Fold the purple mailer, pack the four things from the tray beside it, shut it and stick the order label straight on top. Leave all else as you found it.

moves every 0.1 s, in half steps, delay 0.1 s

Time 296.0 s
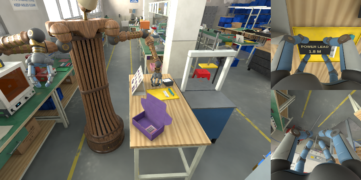C534 R365600412508587451598483487037t500472679i528499679m500528678r472500679e260565466 L571722631501600500557499582074t500547678i547501678m498453678r452499678e526573684

L497398501e482424510
L499398502e481426507
L497402501e477428507
L498398499i487492496m508513496e476430504
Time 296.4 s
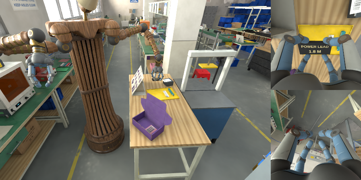C534 R366600412508587451598483487037t500472679i528499679m500528678r472500679e260565466 L571700631501600500557499582074t500547678i547501678m498454678r452499678e522555686

L494400495e476430500
L482410476e481434493
L468422454499498502500e490442484
L456442433499496502500e504454471
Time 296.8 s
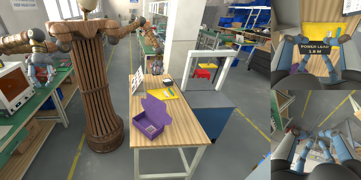C534 R365600413508587451598483487037t500472679i528499679m500528678r472500679e260565466 L567680626501600500557500582074t500547678i547501678m498454678r452499678e517540685

L447462418499494502500e515462463
L444480410499492502500i487491496m509513496e523498473
L443492410500492500500e528524482
L442498411500490500500e535522472
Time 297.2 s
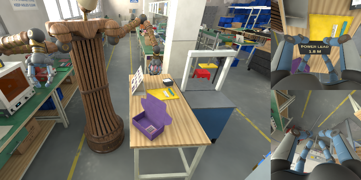C534 R365600412508587451598483487037t500472679i528499679m500528678r472500679e260565466 L555675607500600500552499585074t500547678i547501678m498453678r452499678e521538679

L442498411499490502500e543512454
L440498411499490502500e544530461
L441500409499490502500e545548465
L441500409498490499500m510514495r516511494e546544457
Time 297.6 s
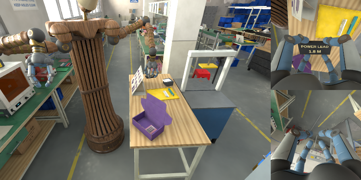C534 R365600412508587451598483487037t500472679i528499679m500528678r472500679e260565466 L542675587500600501545500589074t500547678i547501678m498453678r452499678e530544671

L442498411498490499500e548528439
L442498411499490502500e550522424
L442500411499490502500e549524417
L441498409497490501500e545526411
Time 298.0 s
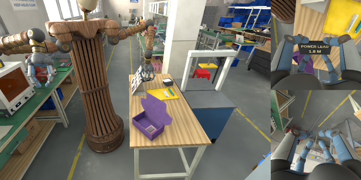C534 R365600412508587451598483487037t500472679i528499679m500528678r472500679e260565466 L530675567500600500538500593074t500547678i547501678m499453678r452499678e541549655

L443498410498490499500i486490495
L442498411499490502500
L442498411499490502500e532528392
L442498411498490499500
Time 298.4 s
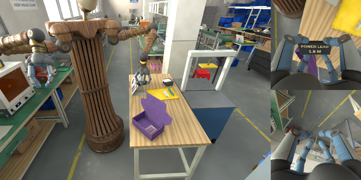C534 R365600412508587451598483487037t500472679i528499679m500528678r472500679e260565466 L517675547500600500530500595074t500547678i547501678m499453678r452499678e549555633

L442498411498492499500
L443498410499492502500e516528389
L442498411499490502500e509524385
L444498412498490499500e500524385
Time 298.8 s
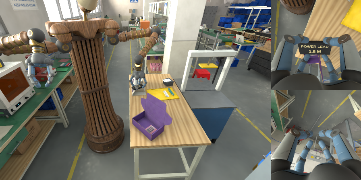C534 R365600412508587451598483487037t500472679i528499679m500528678r472500679e260564466 L504675527500600500523500597074t500547678i547501678m499453678r452499678e552560609

L444498412498490499500e496526390
L452498408497490501500e489526394
L469498404497488501500e484522400
L505500408499488502500e486522425
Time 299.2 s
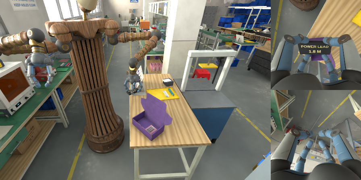C534 R365600412508587451598483487037t500472679i528499679m500528678r472500679e260565467 L494675507500600500515500599074t500547678i547501678m499453678r452499678e550565586

L539504415497490501500e489520448
L561526429497492501500
L564550446498494499500
L557572462
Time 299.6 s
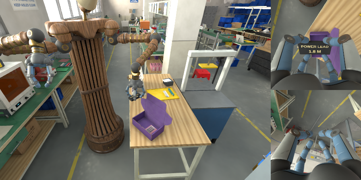C534 R365600412509587451598483487037t500472679i528499679m500528678r472500679e260564467 L504681490499600501508499600074t500547678i547501678m499453678r452499678e548572577

L547588473e492562474
L542596480e491558476
L541596482e490564480
L543596483e487570476
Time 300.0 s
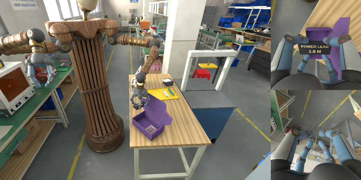C534 R365600412509587451598483487037t500472679i528499679m500528678r472500679e260565467 L514701483499600501508499600074t500547678i547501678m499453678r452499678e546585572

L543596483e484568477
L543598483e480570476
L540590485e479562475
L525556494e485542484
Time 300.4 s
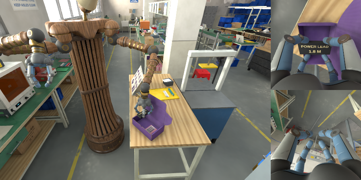C534 R365600412509587451598483487037t500472679i528499679m500528678r472500679e260565467 L522722478499600501508499600074t500547678i547501678m499453678r452499678e542599567

L510518502
L502500505498498499500
hold
L501504503
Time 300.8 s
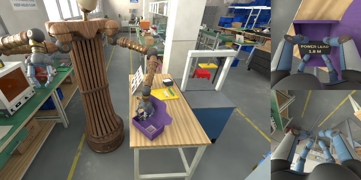C534 R365600412509587451598483487037t500472679i528499679m500528678r472500679e260565467 L523724478500600500507500600074t500547678i547501678m499453678r452499678e541601567

L501532503
L502564501
L501578503e476552480
L501574503
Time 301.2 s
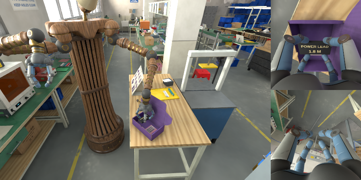C534 R365600412509587451598483487037t500472679i528499679m500528678r472500679e260565467 L524736478499600500507500600074t500547678i547501678m499453678r452499678e538609565

L501568503
L498562504
L498548504
L500532504t499492498i489492497m508510497r512508497e484520486
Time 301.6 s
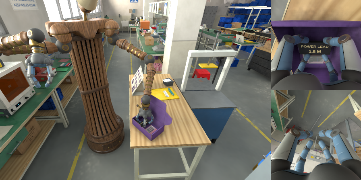C534 R365600412509587451598483487037t500472679i528499679m500528678r472500679e260565467 L524750478499600500507500600074t500547678i547501678m499453678r452499678e533619563

L501516503t500497499i496497499m503504499r504503499e490508489
Lt500501500i501500500m500499500r499500500
Lt500501500i501500500m500499500
Lt500502500i502499500m501498500r499501500
L498498504t500502500i503499500m501498500r498502500
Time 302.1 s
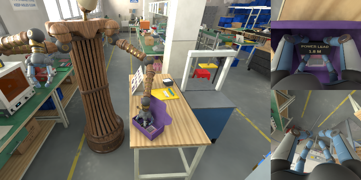C534 R365600412509587451598483487037t500472679i528499679m500528678r472500679e260565467 L524752478500600500507500600078t500549678i548503678m497452678r450498678e533619562

Lt500505500i505498500m502494500r495502500
Lt500506500i506498500m502493500r494502500
Lm501495500
Lr499500500
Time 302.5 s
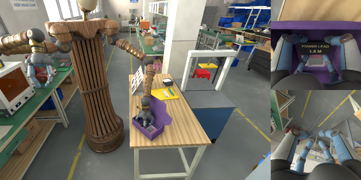C534 R365600412509587451598483487037t500472679i528499679m500528678r472500679e260565467 L524752478500600500507500600090t500555678i554501678m499445678r445500679e533619562

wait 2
Li500500501
hold
L501494503
L501472503
L501450503
